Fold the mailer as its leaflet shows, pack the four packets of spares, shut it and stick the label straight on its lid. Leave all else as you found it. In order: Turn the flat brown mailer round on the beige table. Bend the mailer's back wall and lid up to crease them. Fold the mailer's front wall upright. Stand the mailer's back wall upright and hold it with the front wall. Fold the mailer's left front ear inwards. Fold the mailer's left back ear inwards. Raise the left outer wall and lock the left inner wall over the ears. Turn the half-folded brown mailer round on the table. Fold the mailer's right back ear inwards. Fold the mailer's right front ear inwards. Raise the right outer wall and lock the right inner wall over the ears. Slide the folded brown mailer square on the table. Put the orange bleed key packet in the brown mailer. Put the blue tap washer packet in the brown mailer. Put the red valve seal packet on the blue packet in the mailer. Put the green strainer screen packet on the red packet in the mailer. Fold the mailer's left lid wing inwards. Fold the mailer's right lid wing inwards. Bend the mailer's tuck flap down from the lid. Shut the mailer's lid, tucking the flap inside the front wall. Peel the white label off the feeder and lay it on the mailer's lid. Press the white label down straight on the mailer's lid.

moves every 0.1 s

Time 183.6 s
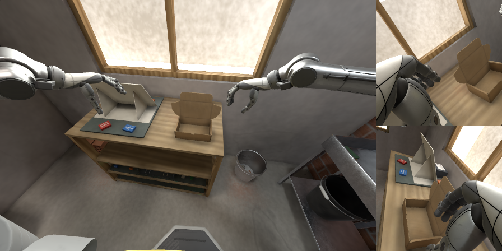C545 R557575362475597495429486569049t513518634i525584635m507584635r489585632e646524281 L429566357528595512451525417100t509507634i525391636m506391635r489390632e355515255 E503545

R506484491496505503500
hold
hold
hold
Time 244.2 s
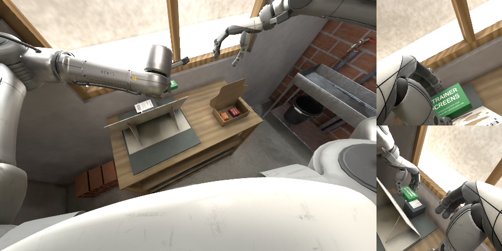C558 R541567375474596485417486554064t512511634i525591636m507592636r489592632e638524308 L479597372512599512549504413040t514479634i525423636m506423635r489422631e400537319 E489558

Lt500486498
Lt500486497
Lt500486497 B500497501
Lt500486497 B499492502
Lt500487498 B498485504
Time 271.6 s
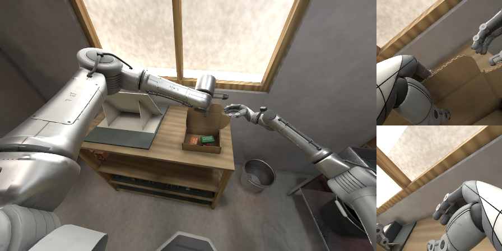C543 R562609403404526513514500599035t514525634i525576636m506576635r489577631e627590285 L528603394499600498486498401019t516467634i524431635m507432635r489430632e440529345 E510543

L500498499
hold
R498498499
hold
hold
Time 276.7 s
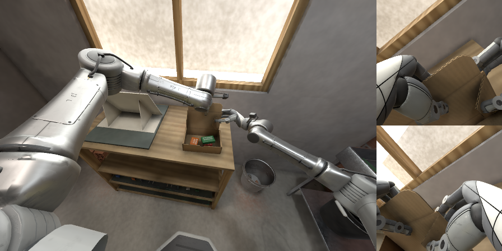C543 R545609391404526513513500599025t514522635i525567635m507561636r489563631e630593281 L529603394499600497486497401000t517457633i524444635m506443635r489444631e440530346 E510543

Rt504536488i498484494m499491495 Lt502467483
Rt503532488i498484494m499488494r500498500 Lt502467483
Rt500521492i498485494m499485493 Lt502467483
Rt500520492i497485494m499484493r500497500 Lt501467483
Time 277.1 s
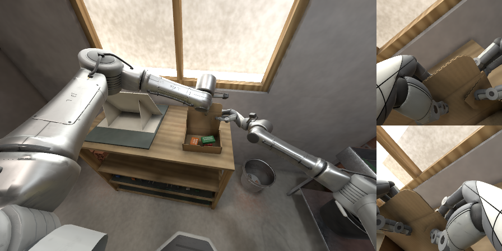C543 R545609392404526513514500599001t517542631i525559633m506559635r489560631e629593281 L529603394500600497486497401000t517457633i524444635m506444635r489444631e441530346 E510543

Rt500521491i497484493m499484492r500496500 Lt501467483
R499500498t500523490i498483493m501483491r500495498 Lt501467484
Rt499523490m504483491r500495498 Lt501467484
R499500498t499523490 Lt501467483
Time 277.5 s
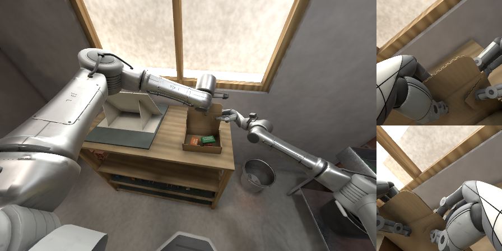C543 R545609392404526513514500599001t517540632i527558633m506557635r489557631e630593281 L529603394500600497486497401000t517457634i524444635m506444634r489444631e440530346 E510543

Rt499524490m499484492 Lt501466483i496519491
Rt498519493i494488494m501487493 Lt501472487i497515493m500506497r500503499
R498499496t499508497i497496498m500495497r500499499 Lt500489496i498506498m500502499r500501500
R498499494t500500499i501500500m497500500r500501500 Lt500501500i499500500m500499500r500499500
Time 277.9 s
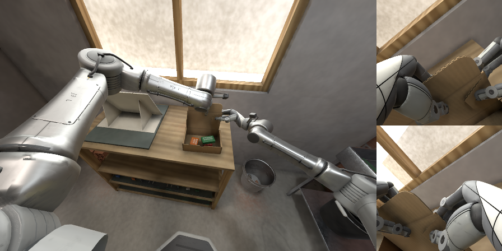C543 R545609391404526513514500599002t517540632i526558634m509557636r488557631e630593280 L529603394500600497486497401000t517458634i523444635m506444634r489444631e440530346 E510543

R498500492t500499500i502500500m497500500 Li501499500
R498500491i501500499m499500499r500500499 L498503500t500499500
R498498492t500499500i500500499r500501500 L498492499t500499499i500498500m500498500r500498500
R499498492t500499500i500501499m499502499r500503500 L498480498501500500500t500500499i500497500m500497500r500497500e499487498
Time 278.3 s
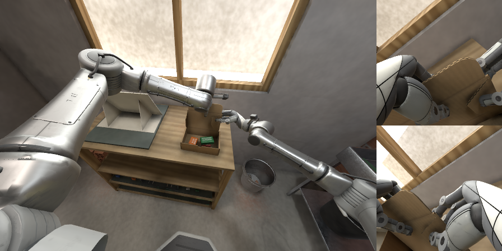C543 R545609389404526513514500599007t516537632i529560634m506560636r488558631e630596278 L528603394499600497486497401002t516462635i524443635m506443634r489443631e440530345 E510543

R502498491t499494500i501507500m499507499r500508500 L499471497502500500500t500503499i500493500m500493500r500492500e499482497
R505498491t498489501i499512501m500511499r500509499 L500468496502500500500t499507499i501489500m500490500r500491500e499484497
R509499492t497484501i497516501m501514498r500511500 L504473496502500500500t498510500i501488501m500489501r500488500e503486497
R512500492t497482501i496514501m501515500r500511500 L509479496t499506501
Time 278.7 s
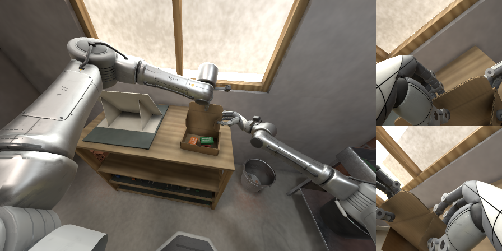C543 R547609386404526513514500599031t514525633i528573635m505571634r488569631e632595275 L529591393500600500486500401021t515469633i525432635m506432635r489432631e440522344 E510543

R516500493t497483500i497511501m501513501r500513501 L518488496
R520501494500499498500t498491500i498509500m500511501r500513501e518464503 L525495495i500499500
R521503496499496494500t499494500i499509500m500510500r500514500e517457508 L520498496m501499500
R518506496498493489500t499494500i500510500m500510500r500513500e509471508 L510499498
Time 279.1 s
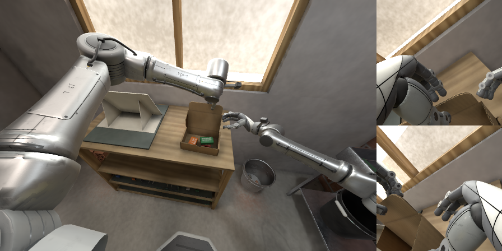C543 R556611384405529511512500599062t512509634i525587635m506588635r488586632e639583274 L537588392499600500486500401027t515471634i525428636m506428635r489427631e447521344 E510543

R510508494498490486500t499492500i500510500m500510500r500513500e501489506 L501499499501500499500
R508509494498489485500t498490500i500511500m500511500r500511500 L498499499
R508510495498489485500t498490500i500511500m500511500r500511500
R509511495498489484500t498490500i500510500m500511500r501510500
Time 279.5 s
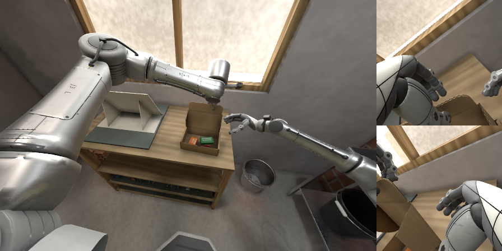C543 R561616381412547497498502600088t510497634i525602636m506602635r488602632e640579276 L538588392500600500486500401027t515471635i525428636m507428635r489427631e448521344 E510543

R508513495498489484500t499490498i500510499m500510500r501510500
R506513495498490484500t499490496i500510498m500510499r500510498
R501515496498491486500t499489494i500510496m500510496r500511496
R496515497498492488500t499489495i500510495m500511495r500510495
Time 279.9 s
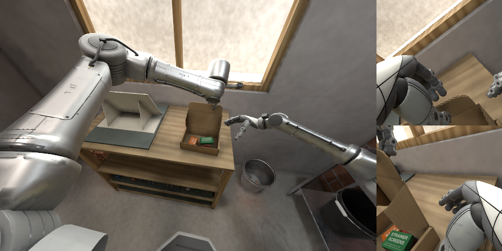C543 R564622379424563485486506599104t508486631i525614634m506613635r489614631e638576281 L538589392500600500486500401027t515471635i525428636m507428635r489427631e447521344 E510543

R487517499498495492500t499489495i500510493m500511493r500511493
R478518500499497495500t499494497
R470521500t500498499
R467522501t500499500m500501500e483512514
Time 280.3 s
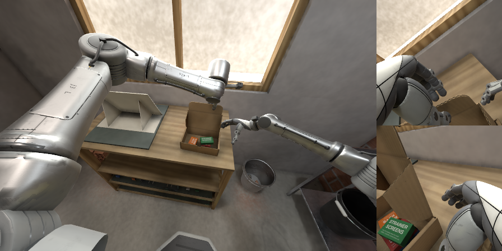C543 R557631379432569478479510597104t507477627i525625627m506626627r489626623e633578286 L538589392500600500486500401027t515471635i525428636m507428635r489427631e448521344 E510543

R476515501501500499500
R489505500
hold
R499499498
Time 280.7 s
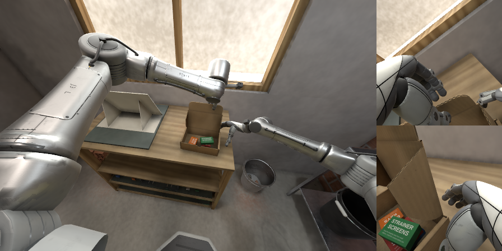C543 R551635379432570478479510597104t507476627i525625626m506626627r489627623e631580288 L538588391500600500486500401027t515471635i525428636m507428635r489427631e448521344 E510543

R499499498500501500500 Lt500497500i500502500m500501500r500501500
R495500492500503500500 L499500497500503500500t501494500i500506500m500505500r500504500
R491502484500506500500 L500500495500507500500t501494500r500505500
R488502479500507500500 L500499494500508500500t501495500i500506500m500505500r500505500
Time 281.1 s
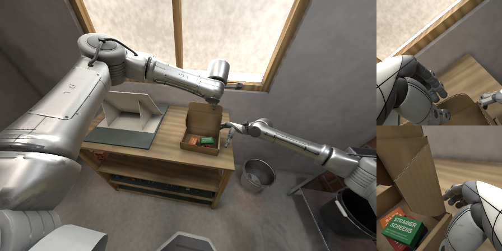C543 R549636377431570481483510598104t507476627i525625626m506626627r489627623e633580286 L538589391500600500482500402017t516466635i525433636m507432635r489431631e447521344 E510543

R487501479500507500500 L499498495500506500500t501495500i500506500m500505500r500505500
R491501485500505500500 L499499497500504500500t501495500i500506500m500505500r500505500
Lt501495500i500506500m500505500r500505500
R498500498 L498500497501500499500t501495500i500506500m500505500r500505500
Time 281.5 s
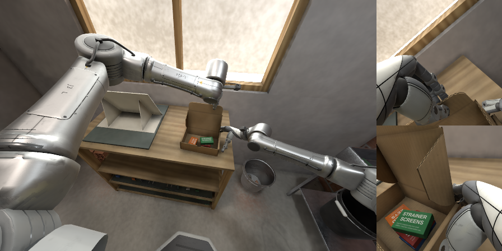C543 R546636372430570486491510599104t507476627i525626626m506626627r489627623e635584281 L538588390500600501475500403005t517460635i525440636m507438635r489437631e445521344 E510543

L497501492503500499500t501495500i500505500m500505500r500505500
L495502484507500498500t500500499i499502499m500505500r500505500
Ri499500501 L493503478511500497500t501492497i498507497m499502499r500506500
L493505478513500497500t502482493i497511495m499503497r500506500
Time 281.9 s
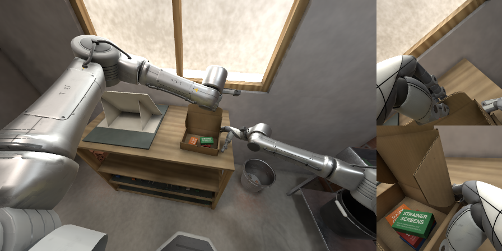C543 R546636371430570486490510599104t507476627i525626626m506626627r489627623e634584281 L537589385502599510476510404000t517459634i525443636m507443636r489443632e442523344 E510543

L494506482513500497500t503473489i497515494m499504497r500504498e495508501
L496507489515499496500t503474489m500505497r500505498
Ri501500500 L498509494518499495500t503475489r500506497
L498511496519500495500t502475490r500506498
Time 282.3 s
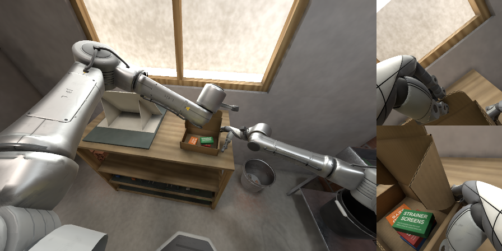C543 R546636372430570486490510599104t507476627i524626627m506626627r489627623e635584282 L536590381508594532477533408000t517457634i525444636m506443634r488443632e440527345 E510543

L498514497518500496500t503476489r501506498
L499517498517500496500t503476489i496515493
L499520499518500495500t502476490e510529503
L499522500518500495500t502477490
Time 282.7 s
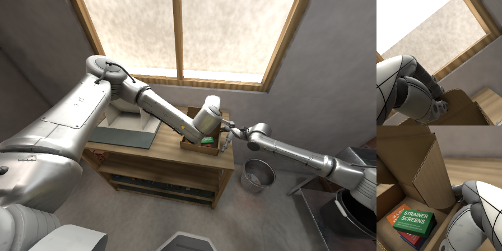C543 R546636372430570486490510599104t507476627i525627627m506626627r489627623e635584282 L536591381514582556480558421000t518454633i523441636m507440635r489440633e442535347 E510543

Ri500499500 L499524500518499495500t502479491
L499525501517499496500t502480491i499519492
Ri500498501 L500524502517499496500t502480491e515533500
Ri500497501 L500519502518500495500t502478490e515529499
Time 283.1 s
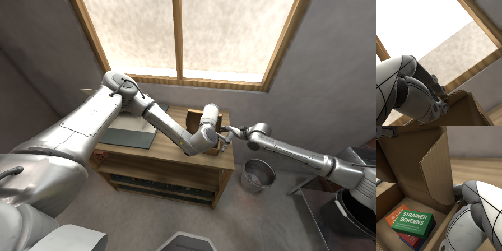C543 R546636372430570486490510599104t507476627i525627626m506626627r489627623e634583282 L536596381518566573484575436000t518455634i526441636m507441635r489441633e446547347 E510543

L500516500518500495500t503476490i495517493r500506497e517528498
L500517501517500496500t503476490m499506498e516529497
L501517503517500496500t503475489e511532496
Ri501497502 L501518504517500496500t504474489r500505498e507539494
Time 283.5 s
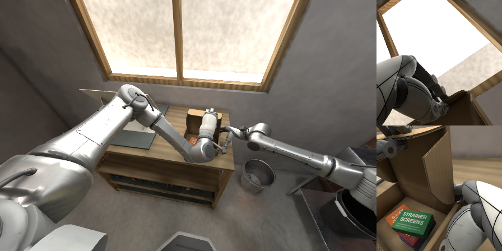C543 R546636372430570486490511599104t507476627i524627625m506626627r489627623e634584282 L536601382522540589490592461000t517457634i525441636m506441635r489442633e451558346 E510543

L500517503517500496500t504475489e505541492
L500513502511500497500t504475489m500507497e504530493
Ri501496503 Lt504476489i496519492
Lt504476489m500508496
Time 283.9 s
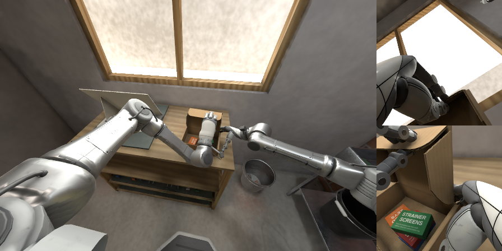C543 R546636372430570486491511599104t507476627i524626626m506626627r489627623e634584282 L537604383524522595495598478000t517456634i524440637m506440636r489441633e453569344 E510543

Ri502496502
L499503500497500501500t503480492i499516494m500507498r500505498
L499499498493500502500t501492497i500506498m500503499r500502499e491501500
L498494495487499503500t500501500i500500499m499500500r500499500e483499501
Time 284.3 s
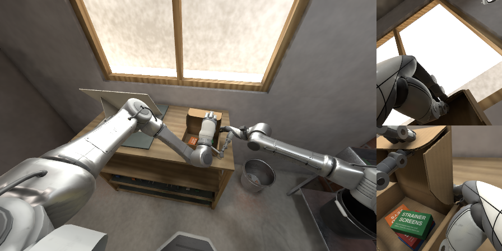C543 R546636372430570486491511599104t507476627i525625627m506626627r489627623e634584282 L537604383524523594494597477001t517456634i524440637m507439636r489441633e451569344 E510543

L498491493484500504500i499499500m500499500e481494502
L497487492483500504500m500499500r500499500e484487503
L496482489483500504500t500500499i499500500m500499500r500499500e485480504
L495479485483500504500t500502500i500498500m500497500r500497500e486477504
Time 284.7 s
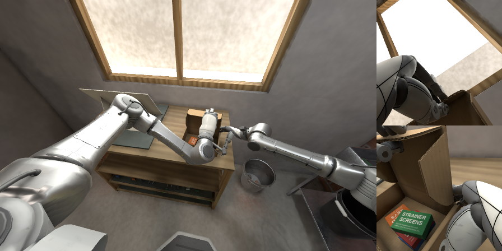C543 R546636372430570486491510599104t507476627i526624628m506626627r489627623e635584281 L536600380522544587489590457004t517458634i523438637m506438636r489439633e444564345 E510543

Ri500501500 L496476484483500504500t499506500i500491500m500493500r500493499
L496475485483500504500t498509501i501489499m500491500r500489499
Ri499502499 L497476495483500504500t498511500i501491499m500490500r500490499
L499478506483500505500t498512500i501492499m500490500r500491499e490474501
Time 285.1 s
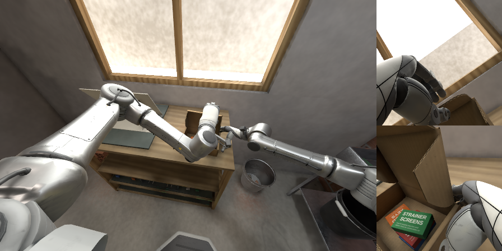C543 R546636371430570486490510599104t507476627i526624628m506626627r489627623e635584281 L534591374518568571484573434023t516467634i523428636m506428635r489428632e439554346 E510543

L501479515483500505500t498512500i501492500m500490500r500491499e492471501
L502480519483500504500t498511500i501491500m500490500r500490500e492470501
Re499503502 L502484521483500504500i501493500e495474500
L503486523483500504500m500498500r500496500e498476499
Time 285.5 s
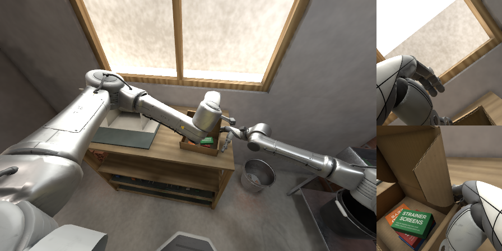C543 R546636371430570486490510599104t507476627i525625627m506626627r489627623e635584281 L535584381513584552479554418048t513481634i525417636m506416636r489417632e436542346 E510543

Re499496503 L503490524483500504500e501480499
L502493525483500504500e505482499
L502494526483500504500
L503496524484500504500
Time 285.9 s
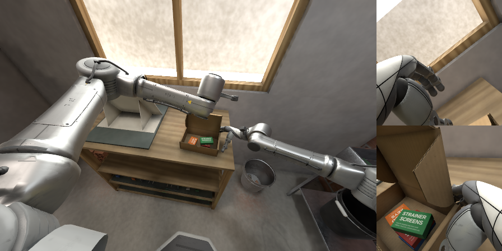C543 R546636371430570486490510599104t507476627i525625627m506626627r489627623e635583281 L536582389508594532477533409050t513482634i525416636m506416635r489416631e437534346 E510543

L502496515489500502500
hold
L498499500
hold
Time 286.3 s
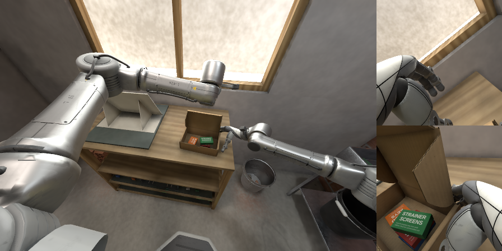C543 R546636371430570486490510599104t507476627i525625627m506626627r489627623e635583281 L537581394505598520476520405050t513482634i525416636m506416635r489415631e439532345 E510543

L498501499
R498499498500501500500 L496509493496500501500
R497499497500502500500 L493517486490501503500
R497499496 L492521483487502504500
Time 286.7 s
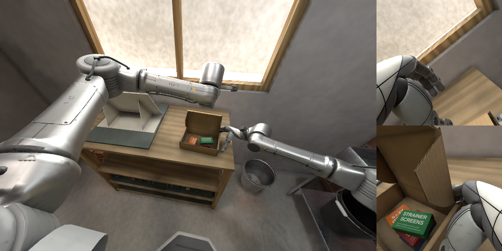C543 R546636371430570487492510599104t507476627i525625627m506626627r489627623e635584281 L536585391503599514475514404050t513482634i525416636m506416635r489415631e439533346 E510543

R497499496500501500500 L493520484487502503500e500501500
L495519486486501503500e505503501
L496519487486500504500e506503501
L496519489485499504500
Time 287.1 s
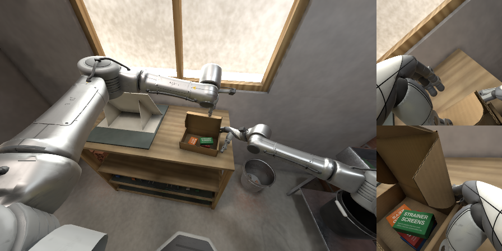C543 R545636370430570488493510599104t507476627i525625627m506626627r489627623e635585280 L534594385498600494473494404050t513482634i525416636m506416635r489415631e439534346 E510543

L496519491485499504500
L496518494484497504500
L495519495484496504500
L495519494486496503500
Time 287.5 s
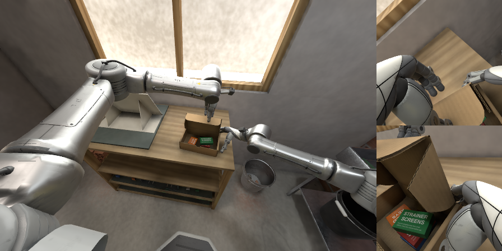C543 R545636370430570488493510599104t507476627i525625627m506626627r489627623e635585280 L532601381493595471478470407050t513482634i525416636m506416635r489415631e443536346 E510543

L496518493490496502500
L496515490498496501500
L496512487506498500500
R499499499 L497512484513499498500
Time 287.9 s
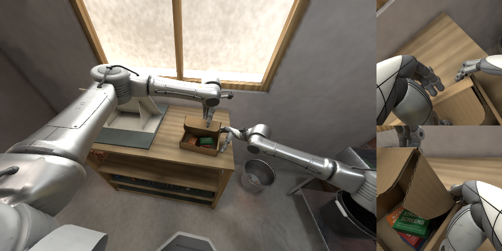C543 R545636370430570487492510599104t507476627i525625627m506626627r489627623e635585280 L531608377493594465483465408052t513484634i525416636m506416635r489415631e443540346 E510543

L498512482517500497500
L499513482519500496500t501497500e488510500
L499514482520500496500e492514500
Re498501502 L500515483520500496500t501495500e496518500
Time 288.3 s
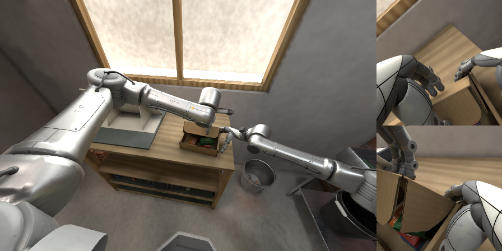C543 R545636370430570488492510599104t507476627i525625627m506626627r489627623e635585280 L531613372497599490482489402053t513485634i525416636m506416635r489415631e439543347 E510543

L501516484519500496500e501522500
L501517486519500496500
L501517487519501496500t501495500
Ri500499500 L501511491513501497500t501495499
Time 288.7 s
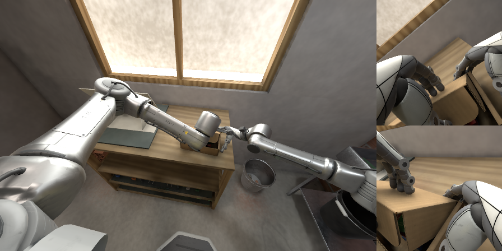C543 R545635371430570488493510599104t507476627i524627626m506626627r489627623e635585280 L531619368502599516482516403052t513484634i525416636m506416635r489415631e439552346 E510543

L501505495506500498500t501494499
hold
Ri501498501
hold
